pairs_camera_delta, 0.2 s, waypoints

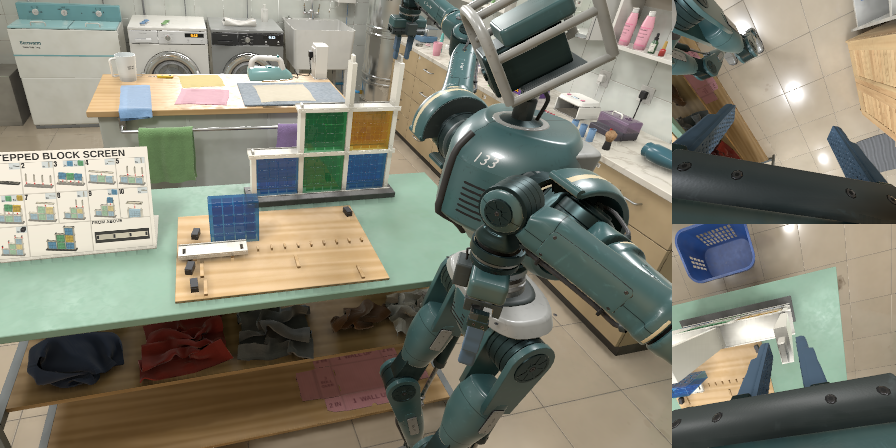R 215 -557 1563, -11 76 64, 96 -9 28, 29. L 200 151 693, -7 84 54, -35 48 -80, 110. Base. Camera 855, 7 -84 -53

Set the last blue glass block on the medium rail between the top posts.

R: position x=-1 y=-23 z=-18 | L: position x=+0 y=+0 z=+0 | base forward=+0 left=+0 turn_left=+0.0
